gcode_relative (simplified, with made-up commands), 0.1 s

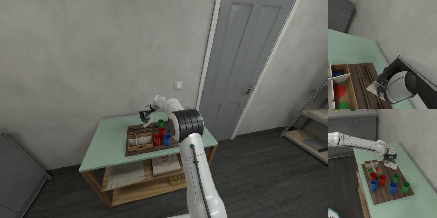R 805 207 162, 12 3 -99, 71 70 10, 0, tips 21 56 176, 33 75 178, 8 76 177, -14 61 80, -31 60 73. Camera 31 146 770, 84 -11 -54, -13 -99 0

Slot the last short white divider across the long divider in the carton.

G91 G1 X-12.2 Y1.5 Z0.7 A0.0 B-0.3 C3.9 S0.0
